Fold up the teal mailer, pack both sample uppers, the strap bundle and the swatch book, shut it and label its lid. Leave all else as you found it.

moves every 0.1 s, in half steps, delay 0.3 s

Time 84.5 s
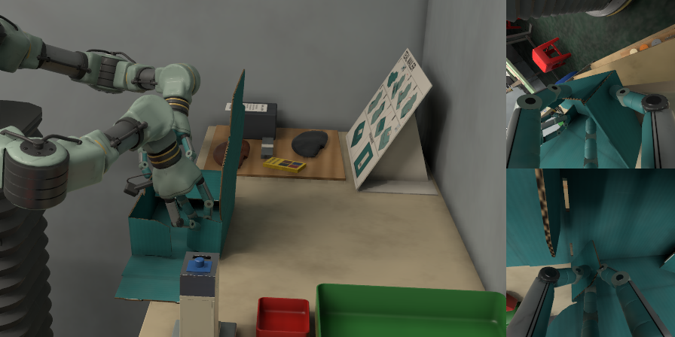C520 R479657622537591517545466583000t500492641i503503647m494503647e421607551 L458655681490576435501565576064t500540646i535480646m465481647e413619768

L548498491520504497500
L544504490523504483500m497503500
L535510490525504472500
L527512490528504466500t500499501
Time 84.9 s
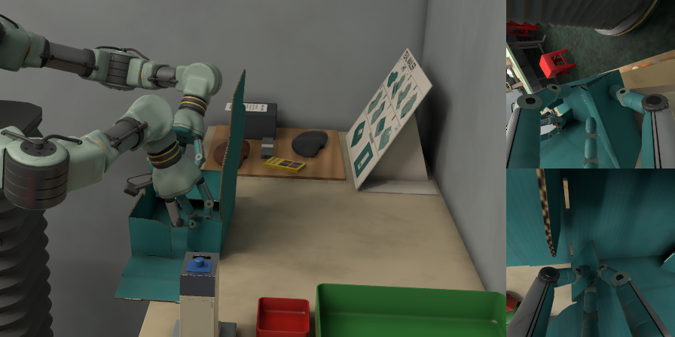C520 R479657622537591517545466583000t500492641i503503647m494503647e421607551 L461654681475576439491560579064t500541646i535480646m466481647e421615760

L518514490532504467500
L511516489537502474500m497503500
L506518489541500481500
L501518487545498486500t500500499
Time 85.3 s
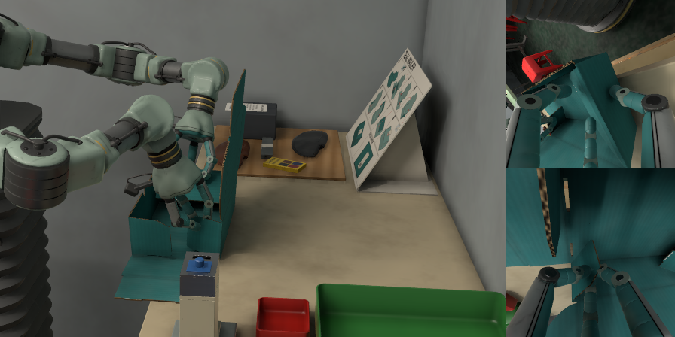C520 R479657622537591517545466583000t500492641i503503647m494503647e421607551 L468655679484586451500550587064t500540647i535480646m466481647e426610755

L500520489545498488500m498503500
L499522490542498491500t500499499i499501500m500502500
Ri466481466 L499528496535498493500t500495499i496502499m505502499
Rm534479466 L497534500530498496500t500490498i490506498m512505497
